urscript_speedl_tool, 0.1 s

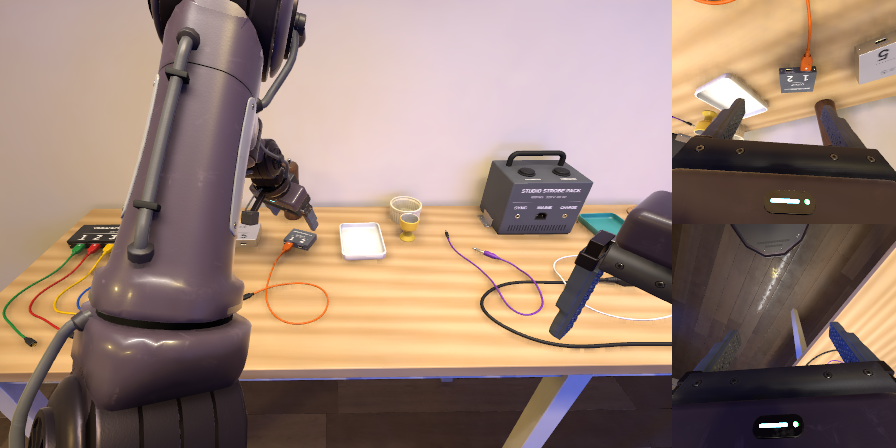R 225 226 141, 0 100 0, -60 0 80, 110. L -95 420 652, 19 87 45, -86 -7 50, 94. Camera 1386, 0 56 83, 100 0 0

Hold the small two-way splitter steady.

speedl(in_tool([0.000, 0.000, 0.000, 0.00, 0.00, 0.00]), a=5) # right
rq_move(0) # right
speedl(in_tool([-0.019, 0.087, 0.166, -0.09, -0.54, -0.36]), a=5) # left
rq_move(36) # left
